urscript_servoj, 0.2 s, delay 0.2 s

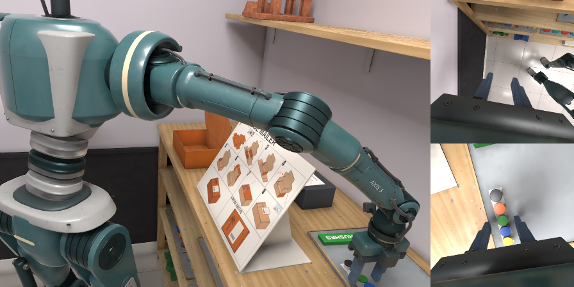R joints 96 102 -138 61 122 -53 -91, 171 -712 854, 10 8 -99, 61 -79 0, 50. L joints 85 67 -81 118 84 -86 -3, 433 275 1068, 19 -5 -98, -80 -59 -13, 40. Torso joints 479. Base. Camera -571 -624 1408, 86 35 -37, 41 -91 8
servoj([1.6705, 1.7809, -2.4046, 1.0663, 2.1238, -0.9305, -1.5913]) # right
rq_move(139) # right
servoj([1.4898, 1.1632, -1.4143, 2.0602, 1.4618, -1.4998, -0.0516]) # left
rq_move(162) # left
set_torso([0.479])
set_base([0.000, 0.000, 0.0000])

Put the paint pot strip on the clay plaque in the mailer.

servoj([1.6098, 1.7386, -2.4336, 1.0444, 2.2286, -0.8842, -1.6323]) # right
servoj([1.4909, 1.1628, -1.4136, 2.0596, 1.4629, -1.5013, -0.0517]) # left
